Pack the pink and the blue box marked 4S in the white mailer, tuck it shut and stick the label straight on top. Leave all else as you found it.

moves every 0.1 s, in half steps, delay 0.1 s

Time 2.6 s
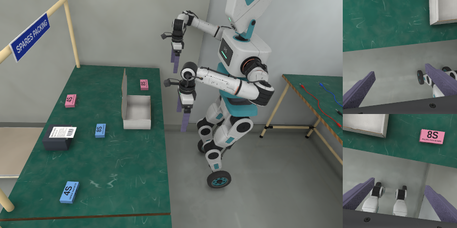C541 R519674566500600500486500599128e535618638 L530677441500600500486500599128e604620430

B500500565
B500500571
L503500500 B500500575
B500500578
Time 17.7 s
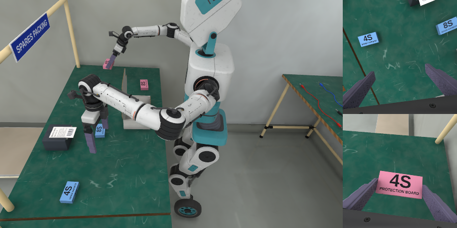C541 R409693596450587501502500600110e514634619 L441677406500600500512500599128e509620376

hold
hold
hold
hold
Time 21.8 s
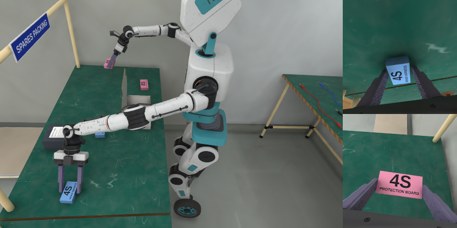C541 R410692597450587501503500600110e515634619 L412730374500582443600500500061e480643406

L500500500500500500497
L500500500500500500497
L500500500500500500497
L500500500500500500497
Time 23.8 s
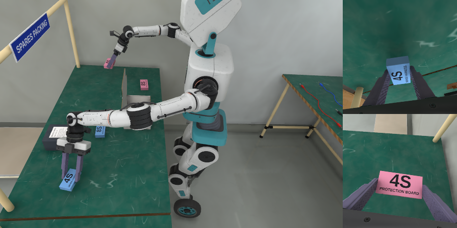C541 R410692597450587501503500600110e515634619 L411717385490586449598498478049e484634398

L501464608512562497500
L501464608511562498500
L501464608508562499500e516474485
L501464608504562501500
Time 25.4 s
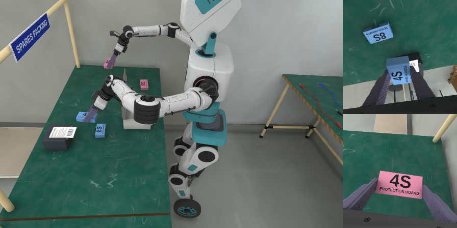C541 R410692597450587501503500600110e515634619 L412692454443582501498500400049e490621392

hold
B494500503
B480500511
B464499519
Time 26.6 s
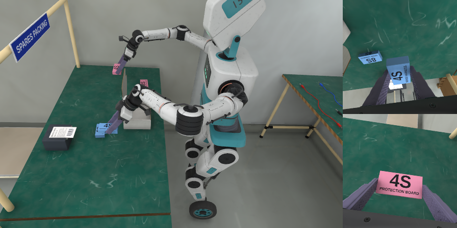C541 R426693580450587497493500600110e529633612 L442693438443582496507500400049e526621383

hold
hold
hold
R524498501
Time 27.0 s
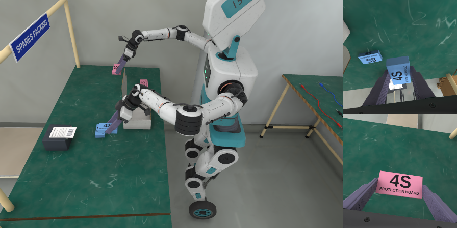C541 R426692580450587497493500600110e529634612 L442693438443582496507500400049e525621383

R549498502
R574498501
R593502493
R606506480
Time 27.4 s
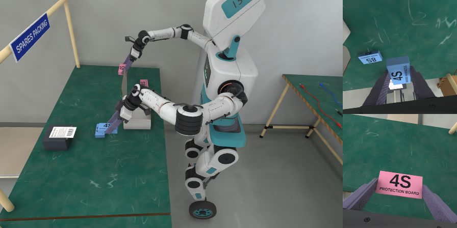C541 R439692580450586497493500600110e536633618 L442693438443582496507500400049e525621383

R608512464
R599520442
R584526423
R560528405e467502480
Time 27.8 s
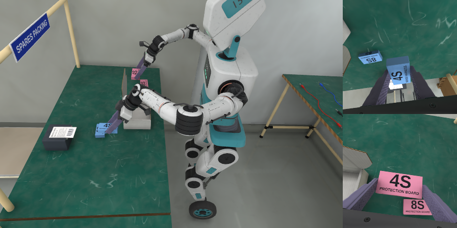C541 R461695570449586497494500600110e547634625 L442693438443582496507500400049e526621383

R539526392e439498461
R524522385
R515522384
R507520382
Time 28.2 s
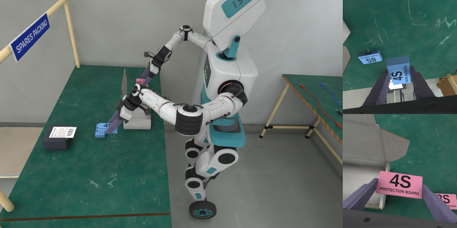C541 R468701546450587497494499600110e536635618 L442693438443582496507500400049e525621383

R501518383
R499516389
R496514399
R495510421
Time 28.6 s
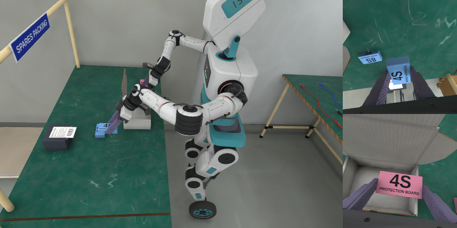C541 R469705521450587497494499600110e518638599 L442693438443582496508500400049e525621383

R498508443
R499504472
R499500492
hold
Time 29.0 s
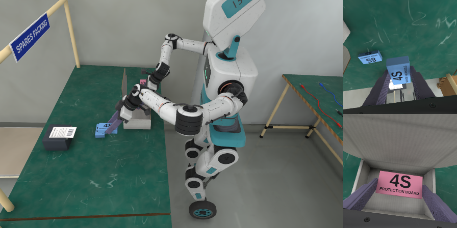C541 R468706511450587497494500600110e512639587 L442693438443582496507500400049e525621383

hold
hold
hold
R499500502
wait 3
R499518494500498500500
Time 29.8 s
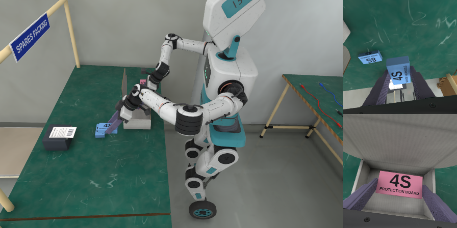C541 R468706511450587497493500600110e512639587 L442693438443582496507500400049e525621383

R496538489500496500500
R496552492
R499556494
R500558497
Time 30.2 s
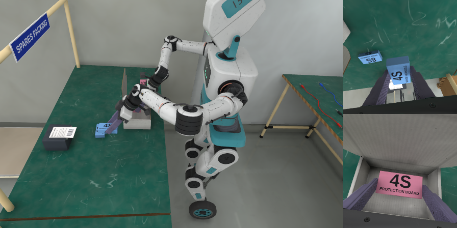C541 R467713510450587496492500600110e512643586 L442693438443582496507500400049e525621383

R500558500
R502546501
R502530501
R501520498
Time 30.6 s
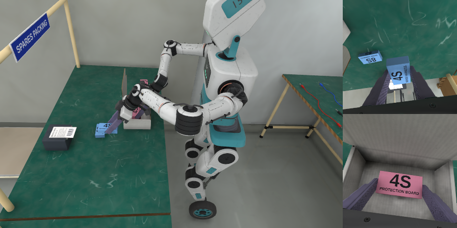C541 R467725510450587496492500600110e513650584 L442693438443582496507500400049e525621383

R500518500
R500512500
hold
hold
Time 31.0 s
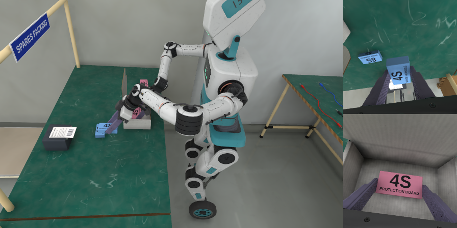C541 R467729510450587496492500600110e513652584 L442693438443582496507500400049e525621383

R500502500500498500515
hold
R500502500500500500500
hold
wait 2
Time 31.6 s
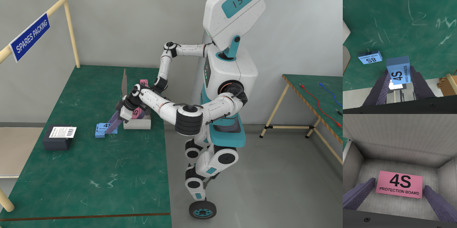C541 R467729510450587496491500600125e513652584 L442693438443582496507500400049e525621383

R500488500 L510500503
R500470500 L528500506
R500446500 L552502511
R500422500 L576504522
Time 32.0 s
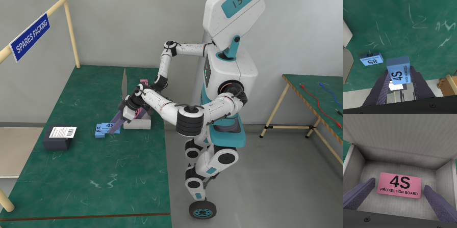C541 R467725510450587496491500600125e513650585 L446693439443582496507500400049e526621382

R504406508495510496500 L589506538
R512400524487526488500 L595510554500498500500
R518408539480540483500 L587514571e466492535
R522422547479550479500 L572518587e443488565
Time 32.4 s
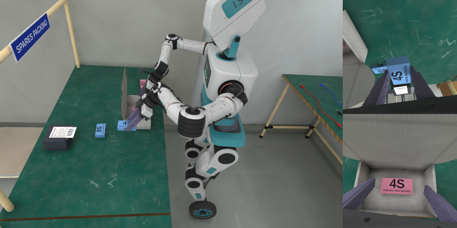C541 R469704513454589496504507600125e513640588 L465694448442582496508500400049e527621381

R524436551478556476500 L551522601e428492591
R523442553480558477500 L528522609
R523444553481560478500 L507520613
R520446553484560478500 L493520615
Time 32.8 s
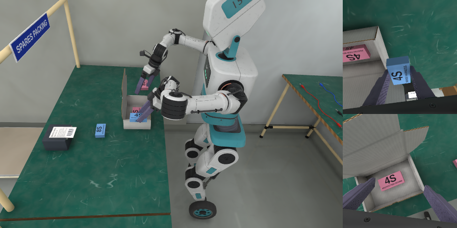C541 R474690524468595497547518587125e517635596 L475699470443582495508500400049e513620399

R515446554487560478500 L485522616
R508448556490560477500 L479520614500500500500
R495450559491562478500 L475518606
R479452561494562478500e508468506 L476516592
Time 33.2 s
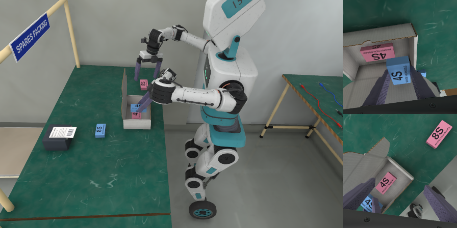C541 R476677538486599499586513549125e521630602 L470704498443582494509499400049e503626431

R451460558497556480500e500454490 L479512567
R420476550499548484500e482462464 L485506544
R404496530501536488500 L490504523
R400514510502522494500 L496502509
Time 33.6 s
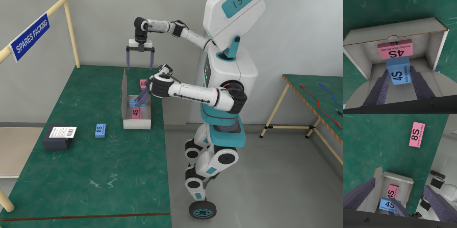C541 R464671548498600499599502516125e520623599 L468706509443582494509499400049e502628440

R412524496501510498500
R434524490
R458516493
R481508496
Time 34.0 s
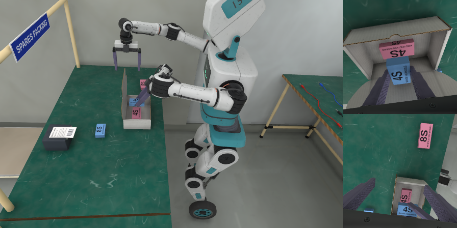C541 R448675547501600499600499508125e512623583 L467706509443582495509500400049e502628441

hold
hold
hold
hold
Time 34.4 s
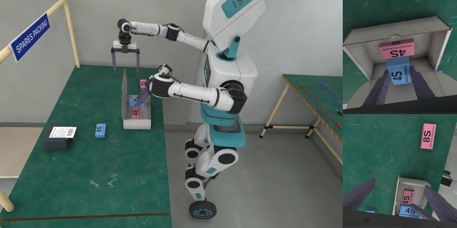C541 R446675547500600500600500509125e511623581 L467706509443582495508500400049e502628441

hold
R498502499 L497498500
hold
R498500499
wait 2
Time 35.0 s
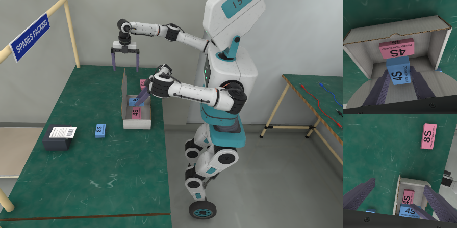C541 R446675547500600500600500509125e511623581 L467706509443582495509500400049e502628441

L500522497
L498544496e499516502
L498556496
L500556500
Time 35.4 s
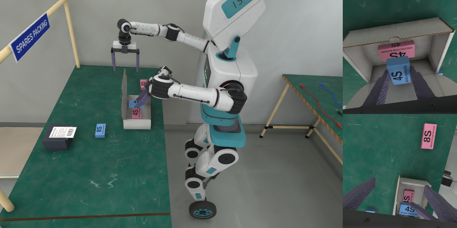C541 R446675547500600500600500509125e511623581 L467710509443582495509500400049e502630441

L503548500
L500534500
L498524499
L500520500
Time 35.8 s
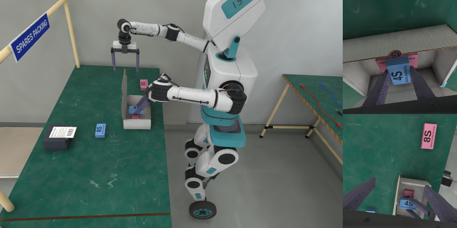C541 R446675547500600500600500509125e511624581 L467721509443582495509500400049e502636443

L500512500
hold
hold
R500500500500500500460 L500500500500500500516
R500500500500500500460
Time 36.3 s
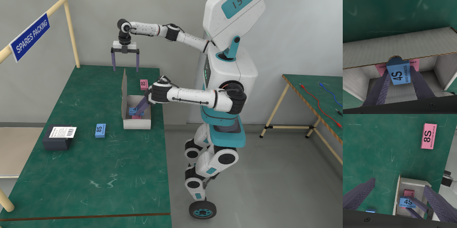C541 R446675547500600500600500509125e511624581 L466723509443582495509500400049e502638443

R500500500500500500460
R500500500500500500460
R500500500500500500460
R500500500500500500460
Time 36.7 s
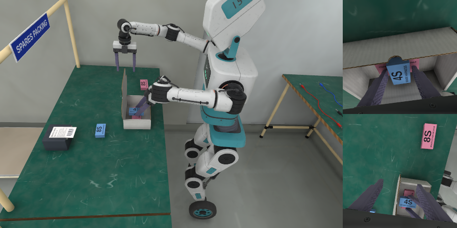C541 R446675547500600500600500509085e511624581 L466723509443582495509500400065e502638443

R500500500500500500460
R500500500500500500472
hold
hold
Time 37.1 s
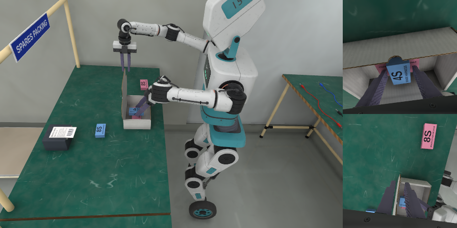C541 R446675547500600500600500509022e511624581 L466723509443582495509500400065e502638443

L500496500
L500480500
L500458500
L500430500
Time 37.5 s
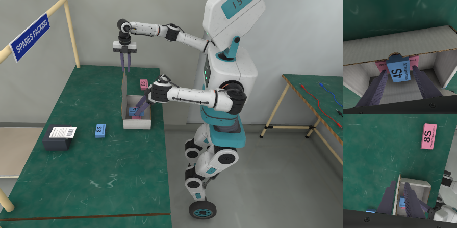C541 R446675547500600500600500509022e511624581 L466720509443582495508500400065e502637443

L501410496503498500500
L504402478513486492500
L507404458525472487500e507452425
L509420442533460483500
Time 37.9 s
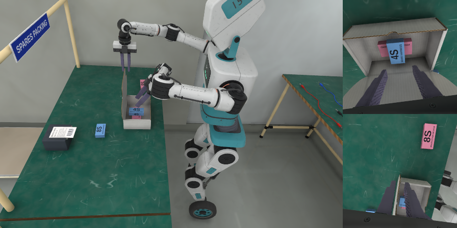C541 R446675547500600500600500509022e511624581 L467701506446584497516506401065e502627437

L510436434537454481500
L508446430537450478500
L507450428534448475500
L506454429532448474500
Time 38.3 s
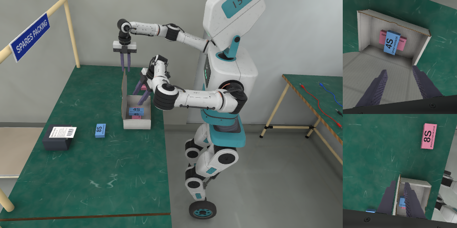C541 R446675547500600500600500509022e511623581 L469687491459591505551527418065e506623416

L503456430531448473500
L499460429527446471500e533494437
L494466428525446471500e531498446
L481474436520446470500e521502466
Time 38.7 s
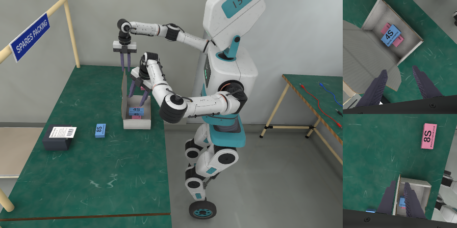C541 R446675547500600500600500509022e511623581 L469676473477596514586526457065e514623396

L468486443519446469500
L451498458516448469500
L439512471513454472500
L442518484509464479500
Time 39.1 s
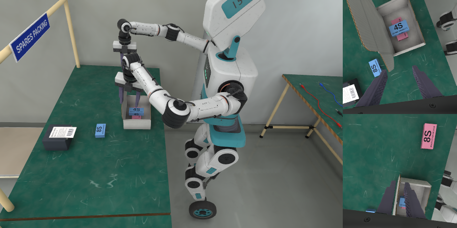C541 R446675547500600500600500509022e511623581 L461675464492598520599510492065e515624395

L455518493504474485500
L474510498500486493500
hold
L499500502
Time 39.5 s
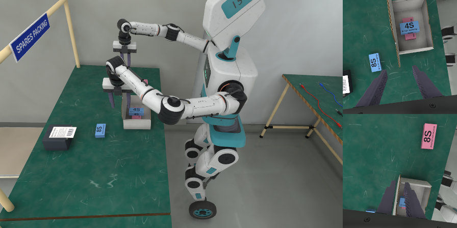C541 R446675547500600500600500509022e511623581 L453678463499597522600499509065e511626401

hold
L500500500
hold
R501506498500500500494 L499506502500500500460
R500516497 L498516506500500500460
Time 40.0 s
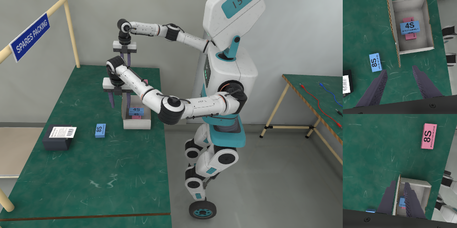C541 R446675547500600500600500509022e511623581 L453678463498598522600500509065e511626401

R498524499500502500500 L497524508500500500460
R498530499 L497530508500500500460
R500534500 L498534509500500500477
R500538500 L500536510
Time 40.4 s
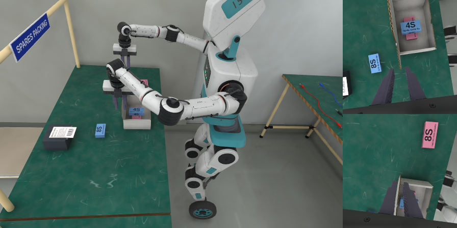C541 R446680546500600500600500508016e511626582 L452682464498598522600500509025e511629401

R500540500 L500538510e500508500
R500540500 L498540509e500508500
R500532500 L500530507e500510500
Le500508500
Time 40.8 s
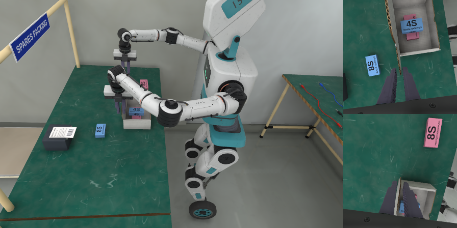C541 R446689546500600500600500508016e511630583 L452691466498598522600500509016e510631402

L500502500
hold
hold
hold
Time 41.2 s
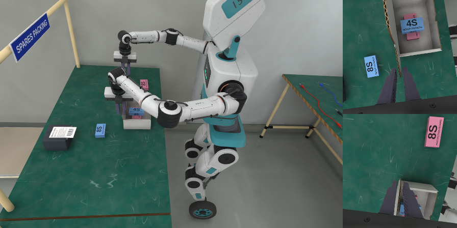C541 R446690546500600500600500508016e511631583 L452693467498598522600500509016e510632402

R500500500500500500496 L500500500500500500496
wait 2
R500500500500500500497
R500500500500500500497 L500500500500500500497
R500500500500500500497
